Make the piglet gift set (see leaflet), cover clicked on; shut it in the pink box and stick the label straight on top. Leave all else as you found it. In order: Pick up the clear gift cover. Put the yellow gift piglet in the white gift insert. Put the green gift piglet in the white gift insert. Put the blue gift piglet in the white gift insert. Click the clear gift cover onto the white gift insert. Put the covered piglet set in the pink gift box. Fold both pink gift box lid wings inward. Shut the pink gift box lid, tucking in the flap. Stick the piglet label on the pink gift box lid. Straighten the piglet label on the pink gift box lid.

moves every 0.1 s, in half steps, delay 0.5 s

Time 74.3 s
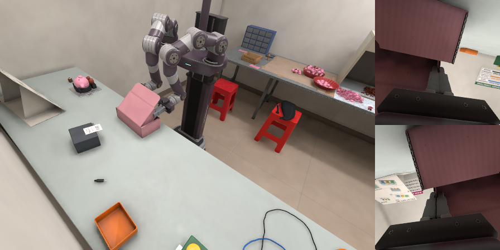C541 R427660476436512424576496436006e460587504 L469660442438513423578504437004e488587476

hold
R506502500502496499519 L496498506499504498523
hold
L495498504
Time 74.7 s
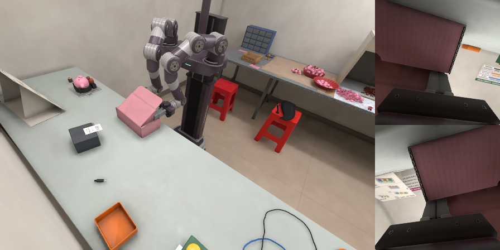C541 R428663476437504423577496437006e461594506 L470663443436505423577505437003e489595477

hold
R503498503502498499500 L503496503
R515492516502494499500 L515490516500506500500
R527488530500490500500 L529486529500514500500
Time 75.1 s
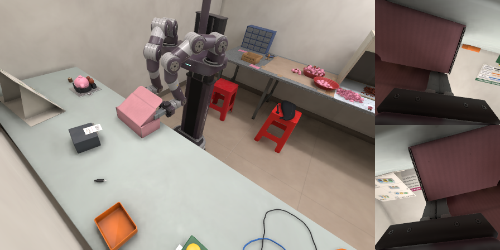C541 R428663477437504422578495437012e461594506 L469663443436505423577505436009e489595477

R525484546500484500500 L543482517500522500500
R511478558500476500514 L556478490500528500473
R487472555497470497500 L552476475499528492500
R468466543492468497500 L536480471498524479500
